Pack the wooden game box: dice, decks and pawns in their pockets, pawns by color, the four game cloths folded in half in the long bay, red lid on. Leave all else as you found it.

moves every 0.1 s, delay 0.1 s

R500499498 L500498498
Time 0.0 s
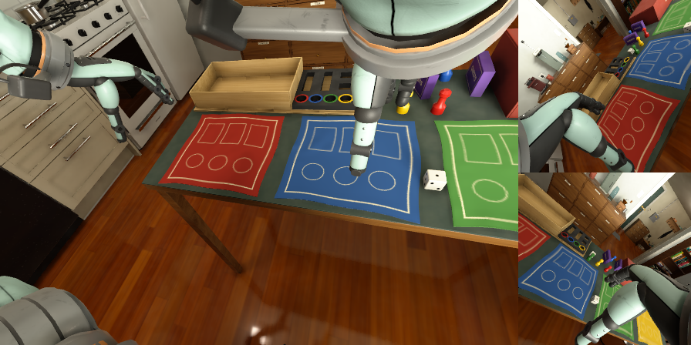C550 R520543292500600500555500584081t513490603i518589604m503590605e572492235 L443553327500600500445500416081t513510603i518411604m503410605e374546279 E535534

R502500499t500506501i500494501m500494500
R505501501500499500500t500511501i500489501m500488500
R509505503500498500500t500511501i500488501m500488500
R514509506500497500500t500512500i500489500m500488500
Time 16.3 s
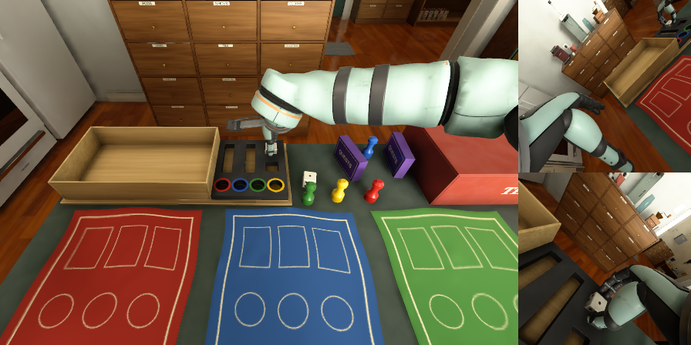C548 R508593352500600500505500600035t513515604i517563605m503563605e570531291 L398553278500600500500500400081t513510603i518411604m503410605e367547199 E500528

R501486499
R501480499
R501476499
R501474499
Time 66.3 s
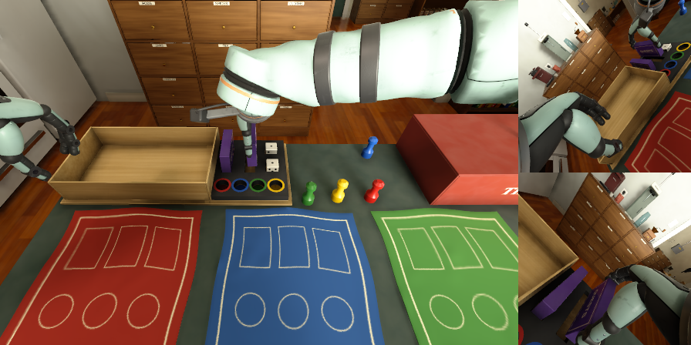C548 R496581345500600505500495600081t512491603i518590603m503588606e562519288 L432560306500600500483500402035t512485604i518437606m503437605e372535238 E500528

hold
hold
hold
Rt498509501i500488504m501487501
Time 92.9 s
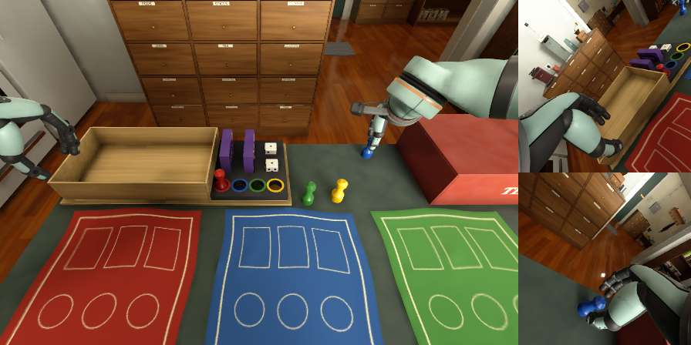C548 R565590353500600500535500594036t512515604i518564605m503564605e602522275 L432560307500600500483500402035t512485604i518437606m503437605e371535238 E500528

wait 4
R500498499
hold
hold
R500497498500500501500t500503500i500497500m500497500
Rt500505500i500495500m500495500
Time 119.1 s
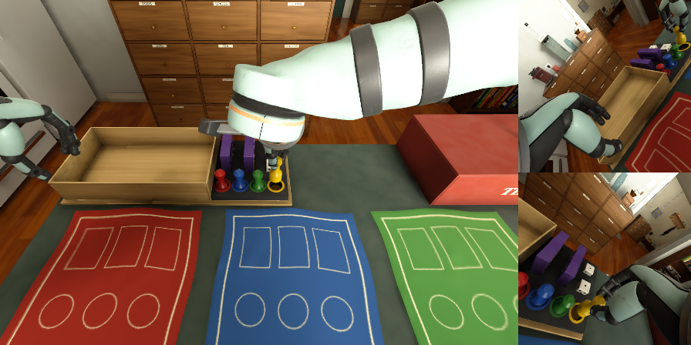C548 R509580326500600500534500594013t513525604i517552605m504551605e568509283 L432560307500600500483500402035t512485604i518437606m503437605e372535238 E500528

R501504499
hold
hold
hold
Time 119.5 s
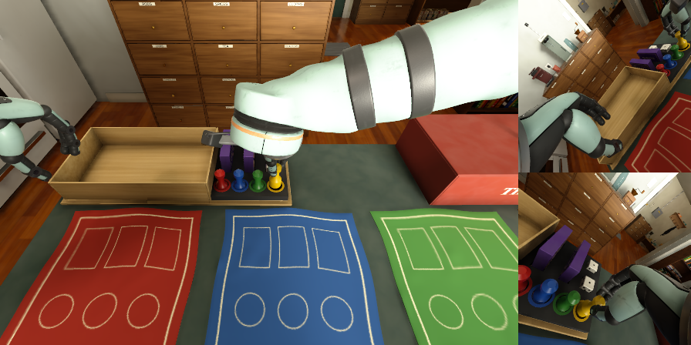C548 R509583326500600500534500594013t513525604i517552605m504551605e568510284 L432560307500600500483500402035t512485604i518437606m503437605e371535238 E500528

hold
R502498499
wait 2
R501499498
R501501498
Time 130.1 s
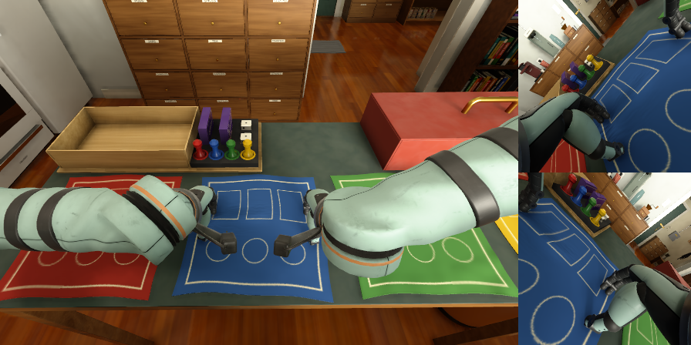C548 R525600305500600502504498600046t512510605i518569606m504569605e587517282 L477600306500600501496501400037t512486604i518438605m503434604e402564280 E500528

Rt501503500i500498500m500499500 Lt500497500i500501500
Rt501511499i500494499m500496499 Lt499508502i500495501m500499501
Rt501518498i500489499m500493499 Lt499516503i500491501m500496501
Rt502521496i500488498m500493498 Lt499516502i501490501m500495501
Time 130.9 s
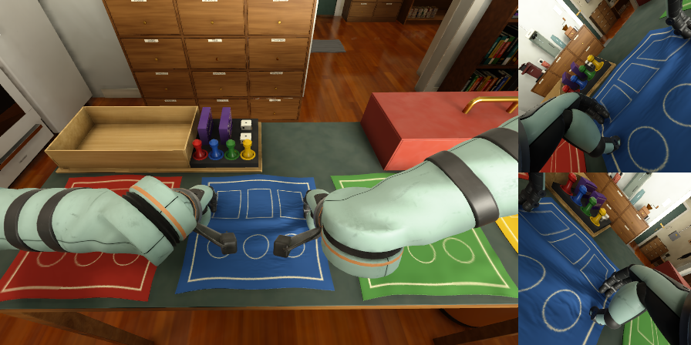C548 R525600304500600502504498600031t513520603i518563605m503565605e587516281 L477600306500600502496502400035t513481604i518433605m503434605e402564279 E500528

Rt499487501 Lt500514500i500501500
Rt499488500 Lm500501500
Lm500501500
Rt500491500 Lt500499500i500502500
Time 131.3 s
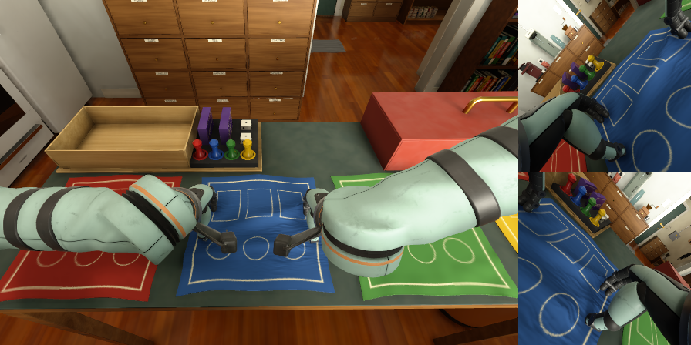C548 R525599304500600502504498600042t513512605i518567605m503566605e587516281 L477599306500600502496502400048t513492604i518432605m503432606e402564279 E500528

Lt500488499i499507499m500503499
Lt501479497i499511498m500506498
Rt500495500 Lt501477496i499511498m500507498
Rt500496500 Lt501485498i500507499m500506499
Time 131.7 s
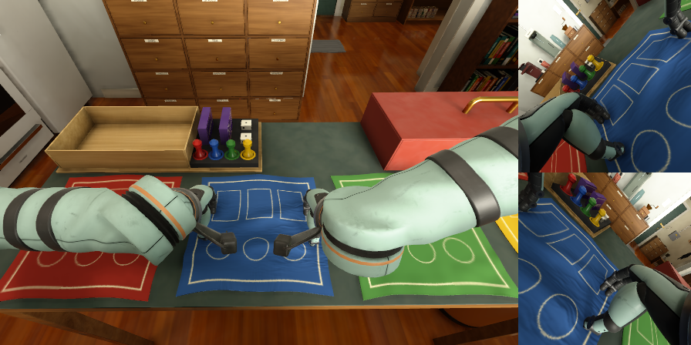C548 R525599304500600502504498600046t512508605i518567605m503566605e587516281 L477600306500600502496502400036t513485604i517439604m503435605e402564280 E500528

Rt500497500 Lt500496500i500503500m500504500
Rt500498500 Lt499516503i501488502m500494502
Rt500499500
Lt499515502m500493501
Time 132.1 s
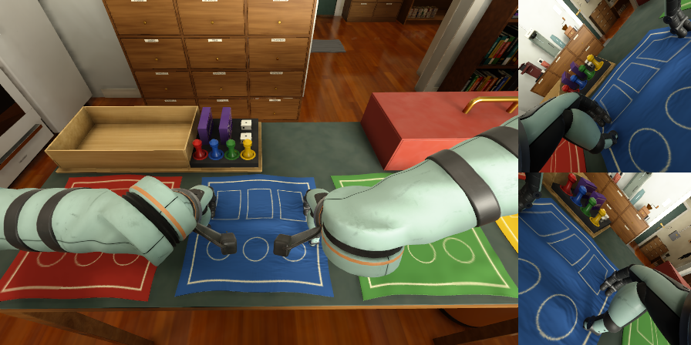C548 R525599304500600502504498600046t512508605i518567605m503566605e587516281 L477600306500600502496502400020t514474603i517443604m503440604e402564279 E500528

Rt500501500 Lt499511501i500497500m500495500
Lt500510500m500497500
Rt500502500 Lt500509500m500499500
Lt500508500m500501500
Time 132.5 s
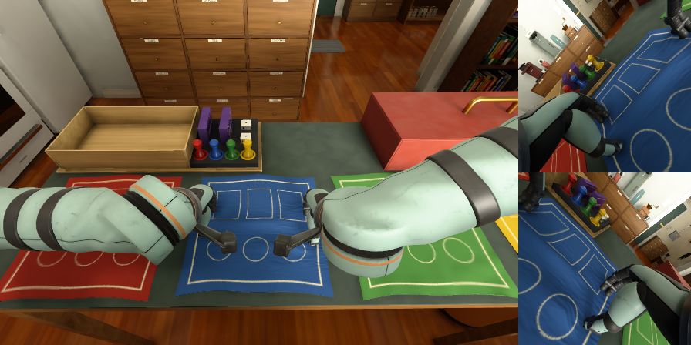C548 R525600304500600502504498600046t512508605i518567605m503566605e587516281 L477600306500600502496502400041t513486604i518433605m503432605e402564280 E500528

Rt500503500
hold
Rt501504500
Rt500503500i500499500 Lt500506500i500498500m500499500
R501500499500500500500m500499500 L500501499
R501501500499500500500t501509500i500495500m500497500
R500501500499500500500t500501500i500499500m501500500 L501502498
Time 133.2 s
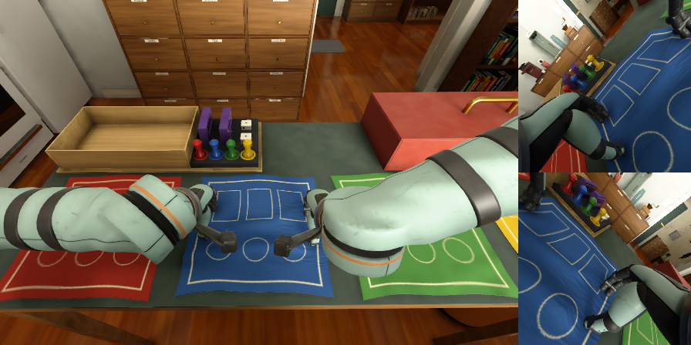C548 R525600304500600501504499600044t513509605i518566605m503566605e587516281 L477600307500600502496502400046t513490604i518432605m503432605e402564280 E500528

R500502500t500509500i500496500m500497500
Rt501515498i500493499m500495499 L500503498
Rt501515498
Rt500511498i500496499 L500503499
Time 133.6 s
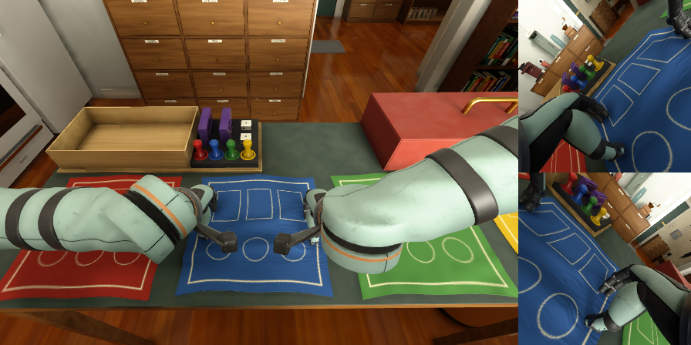C548 R525600304500600500504500600037t513512605i518560605m503564605e587517282 L477600307500600502496502400045t513490604i518432605m503432605e402564280 E500528

R500501501t500509499i500499500m500497500 Lt500502501i500502500m500501500
Rt500507499i500501500m500499500 Lt500495500i500504500m500502500
Rt500502500i500504501m500501501 Lt501485498i500509499m500505499
R500502500t500500501i500506501m500503501 Lt502477496i500514498m500507499
Rt500501501i500503501m500501501 L500502500t502476496i500512498m500508499
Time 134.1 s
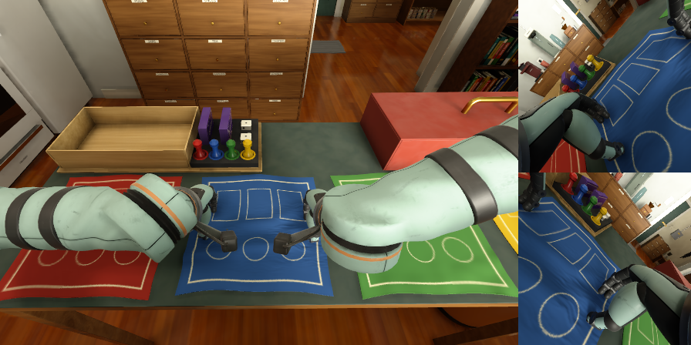C548 R525600305500600500504500600032t513515604i518559604m503561605e587517282 L477600307500600501496501400042t512489604i518436605m503433605e402564280 E500528

Ri500502501 L500502501t502477495i499509498m500507499
R501502501t500502500i500499500m500499500 Lt501489497m500506499
R501502500t501507499i500497500m500499500 L500501499t500499500i500500501m500503500
Rt501515497i500493498m500497499 L500502498t499510503i501494502m500500501
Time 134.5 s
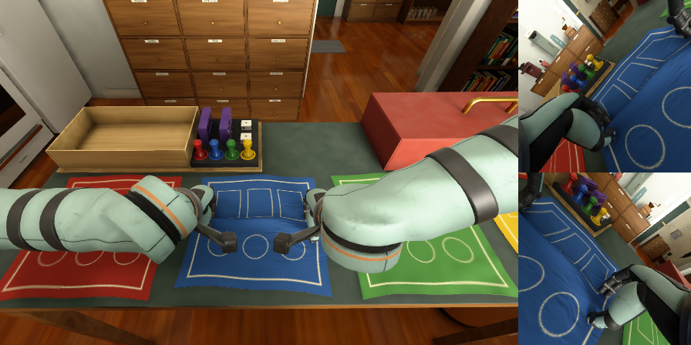C548 R525600304500600500504500600033t512515605i518560605m503561605e587517281 L477600307500600502496502400009t514466600i517448603m503440603e402564280 E500528

R500501500t502520496i500490498m500495499 Lt499516504i501490502m500498502
R500501500t501517496i500492498 Lt499515503i501489502m500498502
Rt501508499i500497500 Lt499514503i500490502m500498502
Rt500499501i500500501 Lt499515502i500491501
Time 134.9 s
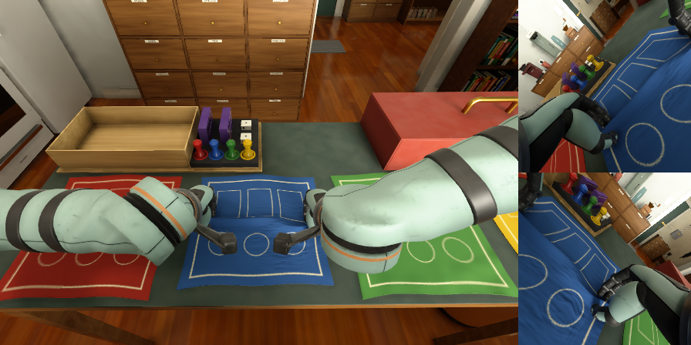C548 R525600305500600500504500600012t514530602i518552603m503558604e587517282 L477600307500600503496503400019t513473603i518443604m504440604e401564280 E500528

R500501499t499495502i500502501m500499501 Lt499516502i500491501m500496501
Rm500498501 Lt499517502i500492501m500496501
Rt499496501 Lt499517502m500495502
R500502498i500502501 L500503498t499511502i500498500m500499501
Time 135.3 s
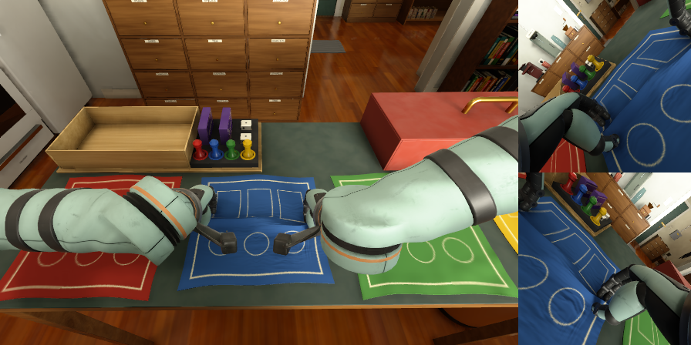C548 R525600305500600501504499600013t513529603i518552604m503557604e587517282 L477600307500600503496503400027t513477603i518436605m504439605e402564280 E500528

Rt499496501i500502501m500499501 L500503498t500502501i500501500
Rt499494502i500504501m500501501 Lt500496499i500506499m500502499
Rt500493502i500506501m500502501 L500502498t501491498i500509499m500503499
R501502499t500493501 Lt501491498i500508499m500504499
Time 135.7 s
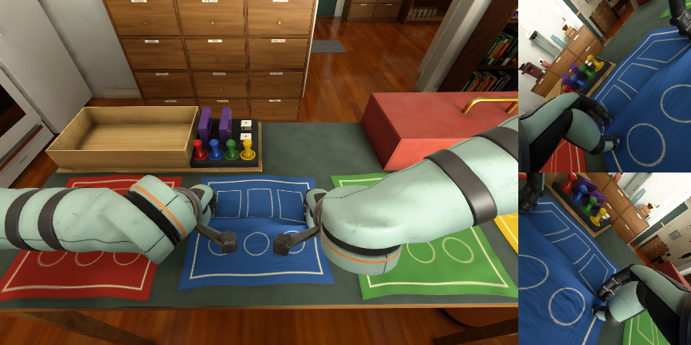C548 R525600305500600501504499600016t513527603i518554605m503557605e587517282 L477600307500600502496502400026t513477604i518438605m504439605e402564280 E500528

Rt500491501i500506500 Lt501493499
R500502499t499490501 L500502500t500497500i500501500
Rt499490502i500506501m500502501 L500502499t500501501
Rt499489502m500503501 L500503498t499503501i500499500
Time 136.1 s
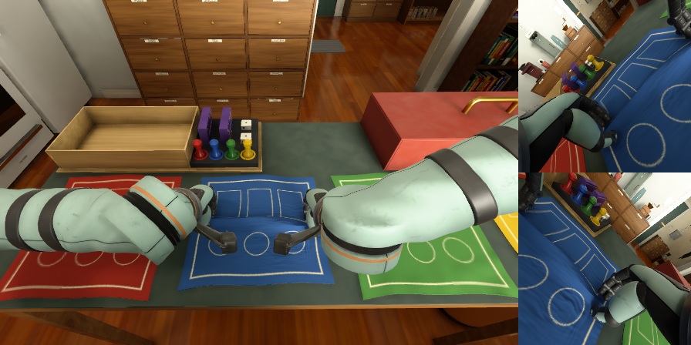C548 R525600305500600501504499600021t513525603i518558605m503557605e587517281 L477600307500600502496502400016t514471603i518443605m504442604e402564280 E500528

Rt499489501
R501501499t500493501i500501501m500501501 L500502498t499504501
Rt500499500i500499500 Lm500501501
R500502499t501508499i500495499m500498500 Lt499507502i500500501
Rt501515496i500491497m500496498 L500503499t499508502
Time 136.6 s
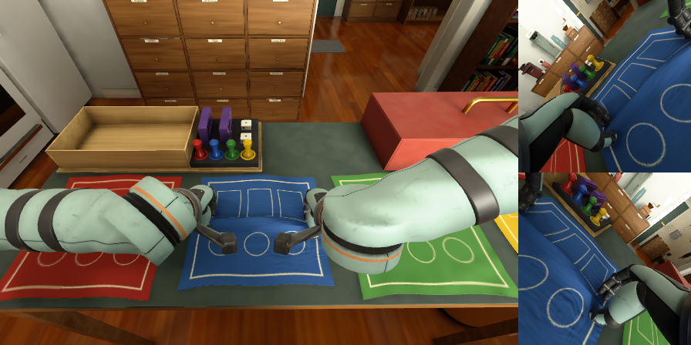C548 R525600305500600501504499600024t513521604i518559605m503557605e587517281 L477600307500600503496503400017t514471603i518442604m504441605e402564280 E500528

Rt502520495i500488497m500494498 Lt499506502i500499501
Rt502524491i499486496m501491497 L500503498t499503501i500499500
Rt502515494i499491497 Lt500496499i500504499m500502499
Rt501509497i500494498 Lt500491497i500508498m500504499
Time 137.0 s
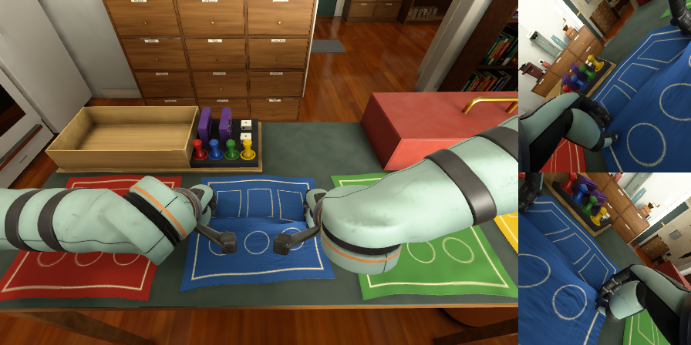C548 R525600305500600501504499600002t514537601i517549603m504554604e587517281 L477600307500600503496503400017t513472603i518443605m504442605e401564280 E500528

Rt500503499i500496499m500497500 L500502498i500507498
R500501499t499499501i500498500m499498501 Lt500494499m500503500
Rt499497502i500500501m499499501 Lt500501501i500505499
Rt499496502i500501501 L500502498t500504502i500502500m500500501
R501502499t499496502 Lt500505502
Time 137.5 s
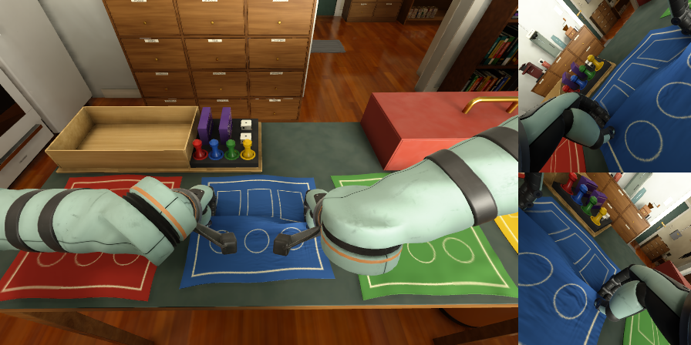C548 R525600304500600501504499600002t514535602i517549604m503551604e587517281 L477600307500600503496503400007t513465602i518446604m504445604e402564279 E500528

Ri501502501m500500501 L500503498i500501501
Rt500497501
Rt499496501 Lt500502500i500502500
Rt499495501 Lt499500500m500501500
Rt499494502i500502501 Lt500494498i500506498m500503499
Rt499493502m500501501 Lt501487496i499511497m500505499
Rt499492502i500503501 L501503498t502484493i499514496m500507498
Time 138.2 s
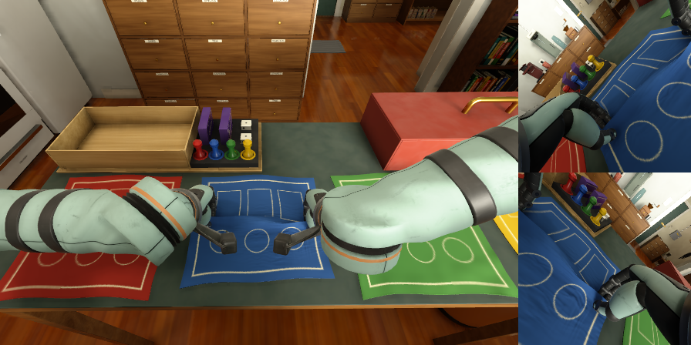C548 R525600305500600501504499600003t513534603i517549604m504550604e587517282 L477600307500600503496503400009t513467603i518446605m504445604e401565280 E500528

Rt499494502 Lt502486493i499514495m500506498
R501502498t500499500i500501500 Lt502485492i499518493m500507498
Rt500506498i500496499m500498500 L500502497t502487493i499517494m500506498
Rt501512495i500492497m500496499 Li500516494m500505498
R500501498t501515493i500490496m500495498 Lt502486493i500517494m500506498
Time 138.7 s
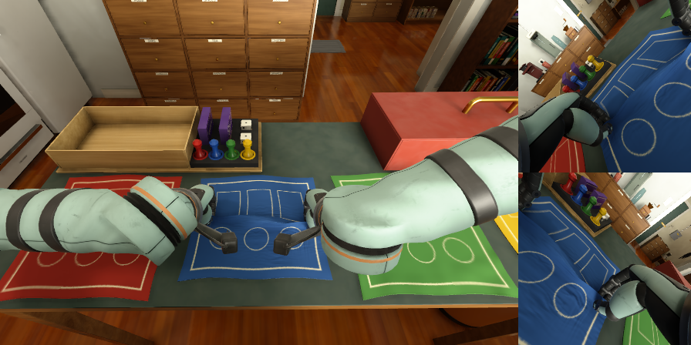C548 R525600305500600501504499600002t513535602i517548604m504550604e587517281 L477600307500600503496503400000t513459600i516448604m503450604e402564280 E500528

Rt503523488i499484493m500492497 L500503497t503482490i500520492m501507497
Rt503524486i499484492m500491496 Lt503482489m501507497
R501502499t503525486i499483492 Lt503481489i500521491m501508497
R501502499 L499502497
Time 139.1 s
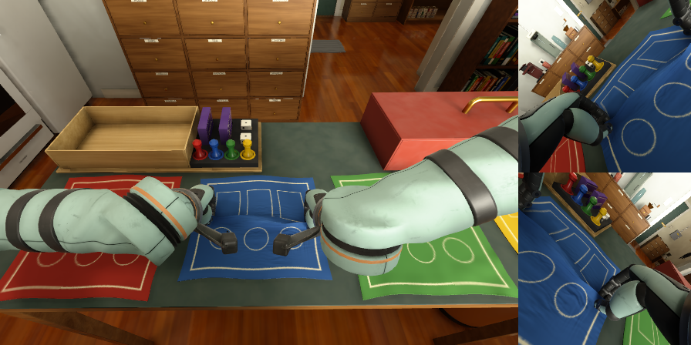C548 R524600304500600501504499600000t512536602i516547604m503550604e587517281 L477600307500600503496503400000t514458600i516448605m504451604e402564280 E500528

hold
Ri501482492m501490496 L500503498
Rt504525486 Li499522491
hold
Rt504526485
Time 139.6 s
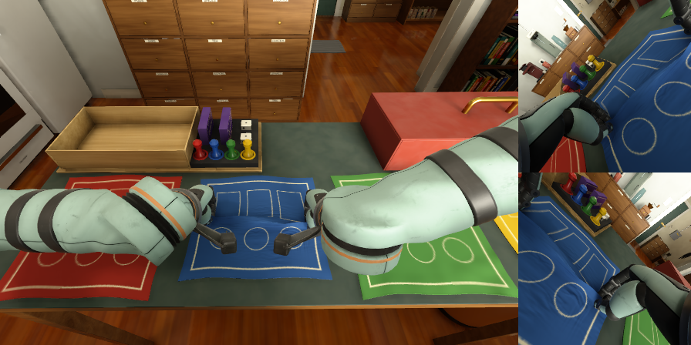C548 R525600305500600501504499600000t513535603i517547604m504549604e587517281 L477600307500600503496503400000t514458601i517449605m504451604e401564280 E500528

Lt503480488m500508496
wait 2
R500497499t503525487i499483492m500491496
R500496499t502515493i500490496m500495498
R500496500t500495501i500504500m500505501
R500496501t498492502i499504501m500503501
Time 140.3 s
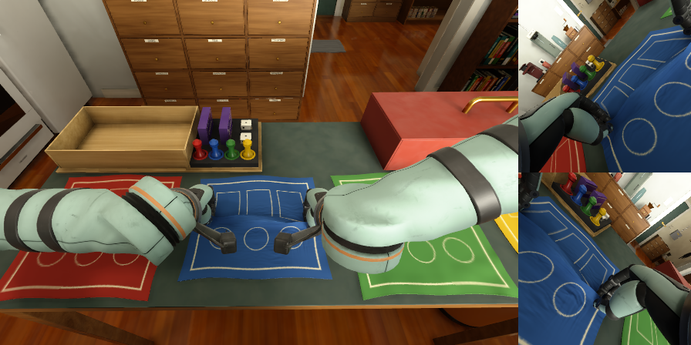C548 R525599304500600501504499600000t514535603i519547604m504549604e587516281 L477600307500600503496503400000t514458601i517449605m504451604e401564279 E500528

R500496501t499485502i499511501m500509501
R500498502t499492502i499505501m500502501
R499499502t500491500i500507500m500506500
R499499502t500490500i500509500m500509500
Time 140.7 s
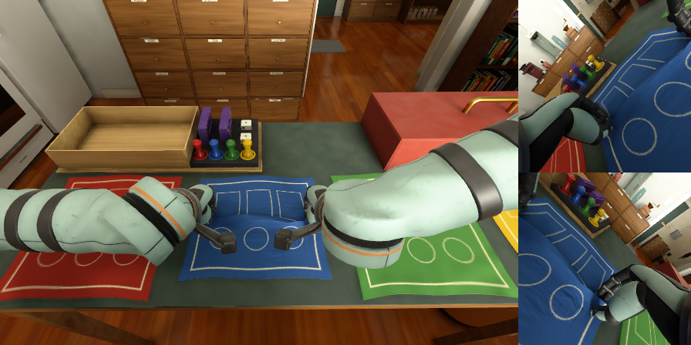C548 R525599305500600501504499600019t513524605i517555605m504555605e588516281 L477600307500600503496503400000t514458601i517449605m504451604e401564279 E500528

Rt500485500i500514500m500515500
R500499500t500485500i500514500m500515500
hold
hold
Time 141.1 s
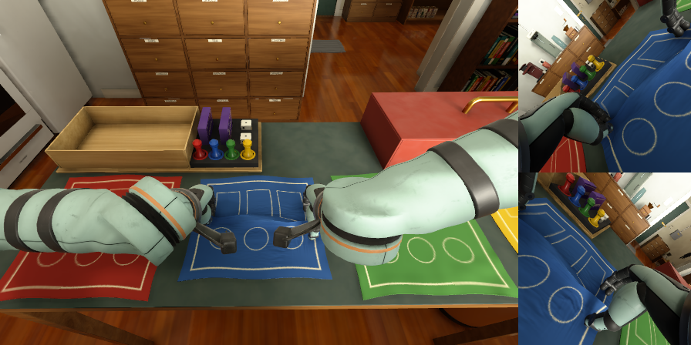C548 R525599306500600501504499600049t513509605i518570605m504570605e588516281 L477600307500600503496503400000t514459601i517449605m504451604e401564279 E500528

Rm500501500
hold
R500498500t500503500i500497500m500497500
R500498502498500500500t500505500i500495500m500495500
R500498503t500507500i500493500m500493500
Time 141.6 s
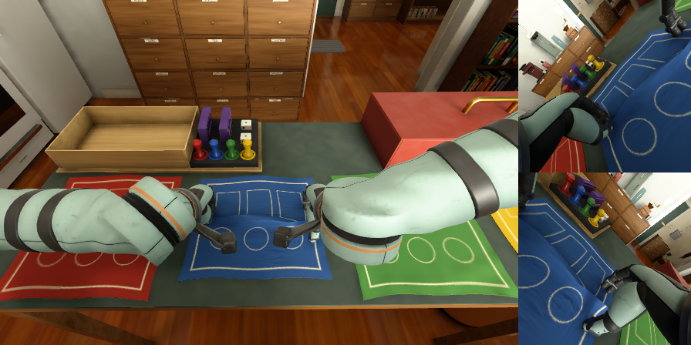C548 R525598306500600501504499600053t513506605i518572605m504572605e588516281 L477600307500600503496503400000t514459601i517449605m504451604e401564279 E500528

R500498504498500500500t500509500
R500499504t500504500i500495500m500495500
R500500502t500503500i500495500m500495500
R500500500t500502500i500497500m500498500
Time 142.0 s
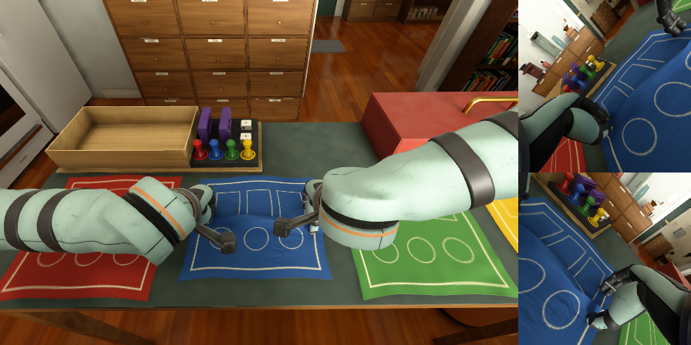C548 R525598308500600498504502600038t513514605i518565605m504565605e588516280 L477600307500600503496503400000t514459601i517449605m504451604e401564279 E500528

Rt501513498i500492499m500496499
Rt500502500i500498500m500499500
Ri500501500
hold
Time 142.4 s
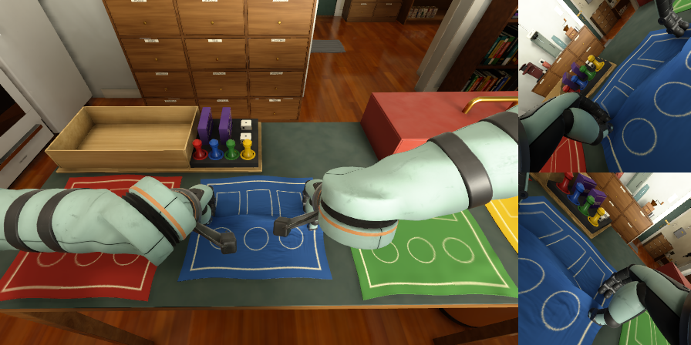C548 R525599308500600498504502600026t513521604i518558605m504561605e588516281 L477600307500600503496503400000t514459601i517449605m504451604e401564279 E500528

hold
hold
R500500499
R500501499
R500501499
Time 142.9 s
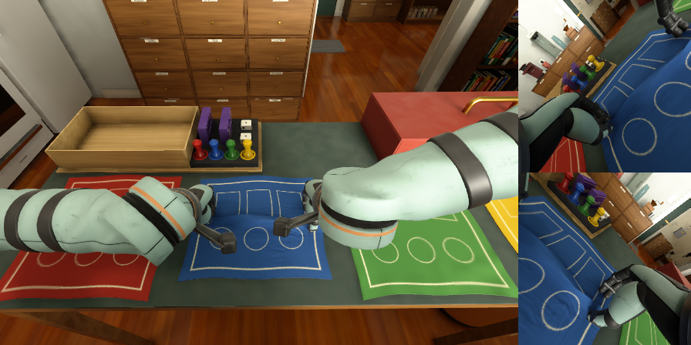C548 R525599308500600498504502600032t513517605i518561605m504562605e588517281 L477600307500600503496503400000t514459601i517449605m504451604e401564279 E500528

hold
R500500499
hold
R500500500
hold
R500501499
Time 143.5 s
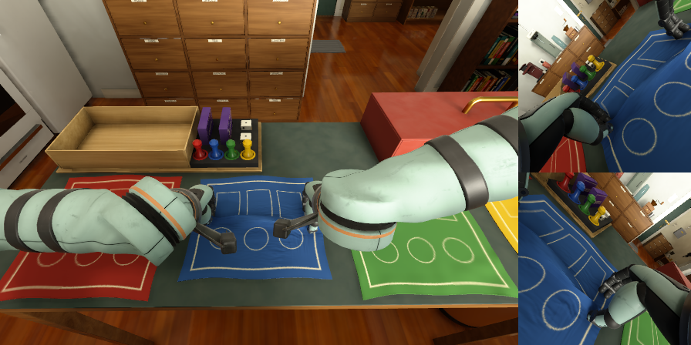C548 R525600308500600498504502600031t513517605i518561605m504561605e588517281 L477600307500600503496503400000t514459601i517449605m504451604e401564279 E500528

hold
Rt500504499i500499500m500499500
R500500500500500500500t501511498i500494499m500497499
R500500501t502520494i500488497m500494498
R500501501t503528489i499481494m500490497
R500500501t503525489i499482494m500490497
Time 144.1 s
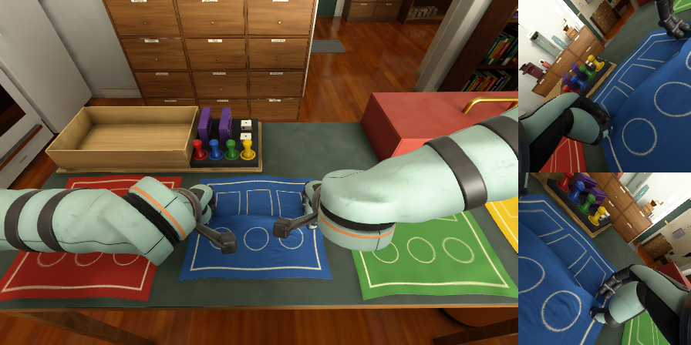C548 R525600309500600498504502600018t514527603i518556604m504559604e588517281 L477600307500600503496503400000t514459601i517449605m504452604e401564279 E500528

R500499501t502516493m500492498
R500499501i500489496m500494499
R500500501t501508497i500489496m500496500
R500500501t498484507i501506503m500505504
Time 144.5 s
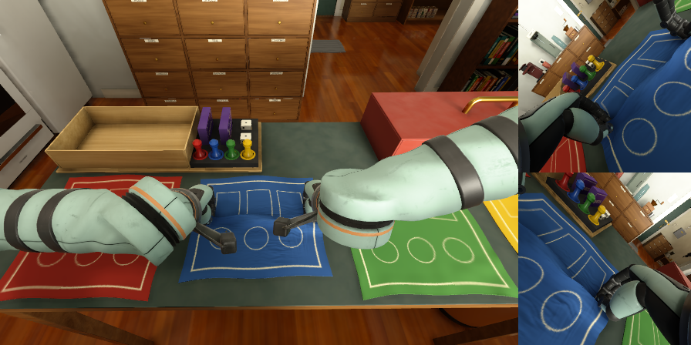C548 R525600309500600498504502600000t514543597i517548602m504548601e588518281 L477600307500600503496503400000t514459601i517449605m504452604e401564279 E500528

R499500501t499488506i500506502m500505503
R499501502t501501501i500498500m500500501
Rt502517493i499492497m500496499 Li499522490
R500502502t504525487i499486494m500493497
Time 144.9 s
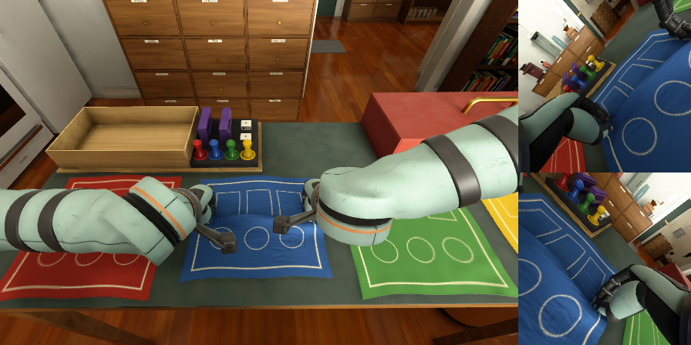C548 R525600310500600498504502600002t512534603i518548603m504549603e588518282 L477600307500600503496503400000t514459601i517449605m504452604e401564280 E500528

R500501502t504522487i499487494m500493497
R501500501t505520488 Lm500508496
R501499499t502491504i502507503m500503503 L501499499500500500500
R501499499t503495504i503504503m500500503
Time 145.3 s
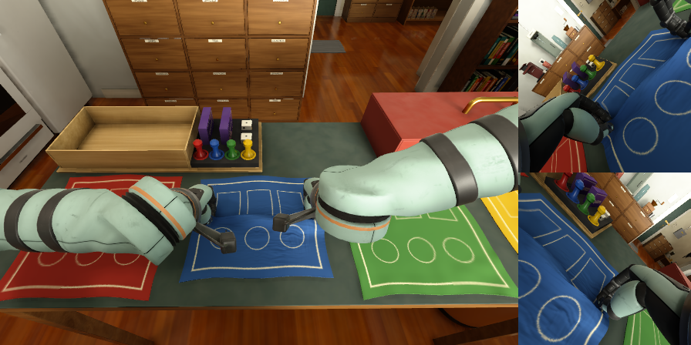C548 R525600311500600498504502600000t510541600i514545602m503546602e588518282 L477600307500600503496503400000t515459601i519449605m504452604e402564280 E500528

Ri503503503
Rt501500502i501500502m500498502 L500499499
Rt501502501i501498501m500497501
hold
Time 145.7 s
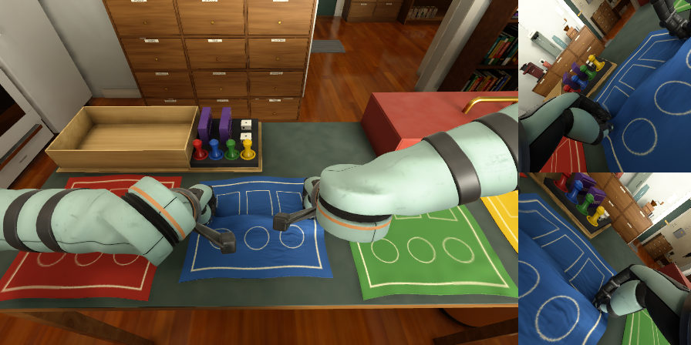C548 R525600311500600498504502600000t512537604i517546605m503545605e588518281 L477600307500600503496503400000t515459601i519450605m504453604e401564279 E500528

R500499498501500500500t502490500i500505500m500507500
R499494498503500500500i500505500m500506500
R499490497503500500500i500504500m500507500
R499487496t500494500i500504500m500504500
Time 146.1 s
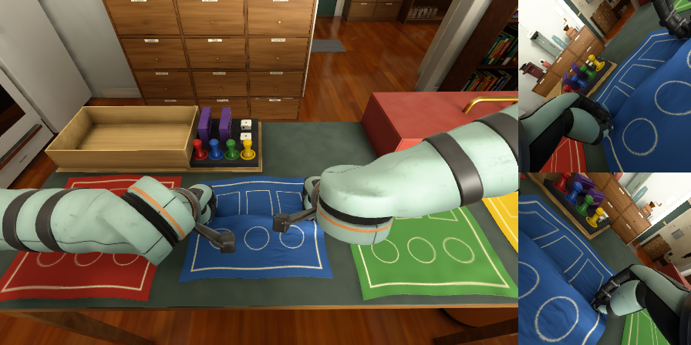C548 R524599310500600500504500600005t513531605i518549605m503548605e588517281 L477600307500600503496503400000t515459601i519450605m504453604e401564279 E500528

R500489495t499496500i500504500m500505500
R500495494t499495500i500506500m500505500
R500498494i500505500m500505500
R500499495t500491500i500509500m500509500
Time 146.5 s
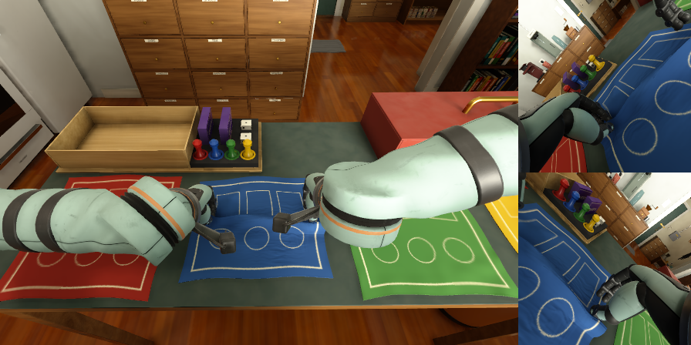C548 R524595309500600502504498600016t513525604i518554605m503554605e588515280 L477600307500600503496503400000t515459601i519450605m504453604e401564279 E500528

Rt500491500i500509500m500509500
R500501499
R500502499m500503500
R500504499
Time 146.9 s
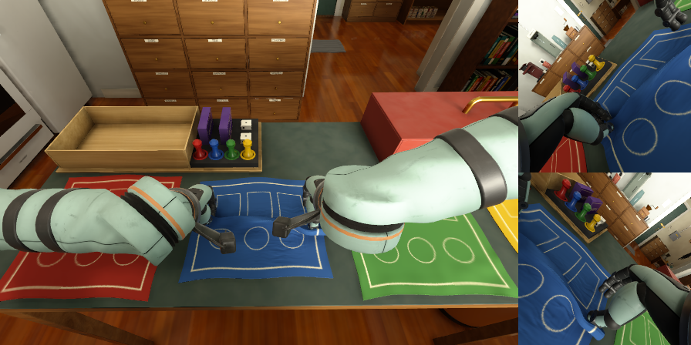C548 R524595308500600501504499600035t512516604i518563605m503564605e588514280 L477600307500600503496503400000t515459601i519450605m504453604e401564279 E500528

R501506499
R501506499
R500505499
R500504499
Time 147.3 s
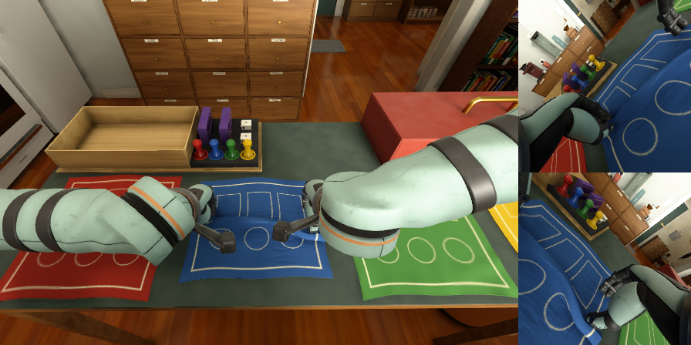C548 R524598308500600501504499600037t512515604i518564605m503564605e588516281 L477600307500600503496503400000t515459601i519450605m504453604e401564279 E500528

R500503499
hold
hold
hold
R500498499t501496500i500503500m500503500
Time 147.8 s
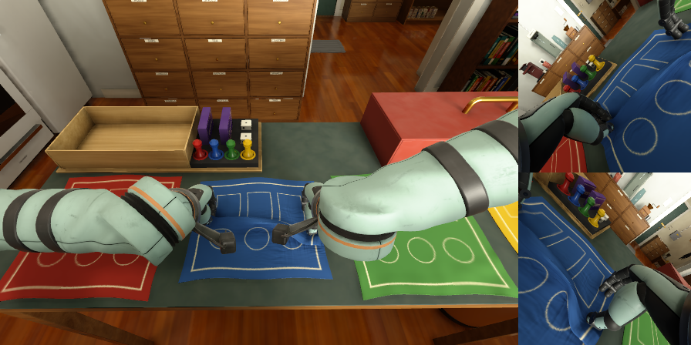C548 R524600308500600501504499600037t512515604i518564605m503564605e587517281 L477600307500600503496503400000t515459601i519450605m504453604e401564279 E500528

R500496499t501494500i500505500m500505500
R500493499t500493500i500504500m500504500
R499490499501500500500t500497500
R499487498
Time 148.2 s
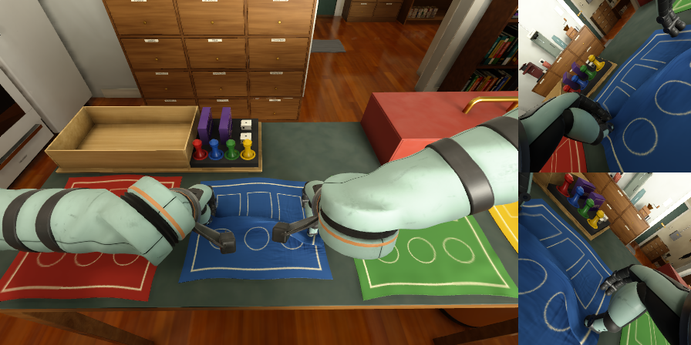C548 R524598308500600501504499600047t513509604i518568605m503569605e588516281 L477600307500600503496503400000t515459601i519450605m504453604e401564279 E500528

R499487496501500500500
R500491491t500501500
R500495488
R500498486
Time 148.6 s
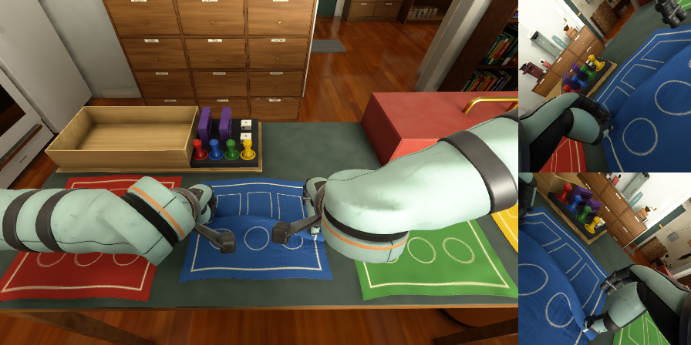C548 R524594305500600503504497600047t513509604i518569605m503569605e588513279 L477600307500600503496503400000t515459601i519450605m504453604e401564279 E500528

R500500486
R500503489
R500507492
R500509495
